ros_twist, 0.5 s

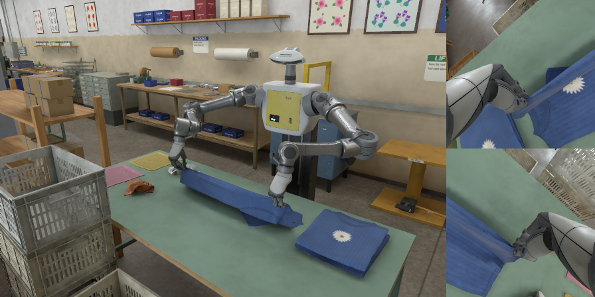R 626 -308 936, -39 0 -92, 92 0 -39, 0, tips 17 40 135, 25 54 136, 8 55 137, -11 51 131. L 628 296 934, -39 0 -92, -92 1 39, 0, tips 17 -41 135, 25 -54 136, 7 -54 135, -11 -51 132. Base. Camera 1683 888 1600, -72 -61 -33, -65 76 -1

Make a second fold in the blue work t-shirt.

right_twist: {linear: {x: 0.058, y: 0.000, z: -0.071}, angular: {x: 0.01, y: 0.13, z: 0.00}}
right_gripper: {position: 0.000}
right_thumb: {thumb_x: 0.000, thumb_y: 0.000, thumb_z: 0.000}
right_index: {index_x: 0.000, index_y: 0.000, index_z: 0.000}
right_middle: {middle_x: 0.000, middle_y: 0.000, middle_z: 0.000}
right_ring: {ring_x: 0.000, ring_y: 0.000, ring_z: 0.000}
left_twist: {linear: {x: 0.058, y: 0.000, z: -0.070}, angular: {x: 0.00, y: 0.14, z: 0.00}}
left_gripper: {position: 0.000}
left_thumb: {thumb_x: 0.000, thumb_y: 0.000, thumb_z: 0.000}
left_index: {index_x: 0.000, index_y: 0.000, index_z: 0.000}
left_middle: {middle_x: 0.000, middle_y: 0.000, middle_z: 0.000}
left_ring: {ring_x: 0.000, ring_y: 0.000, ring_z: 0.000}
cmd_vel: {linear: {x: 0.000, y: 0.000}, angular: {z: 0.000}}
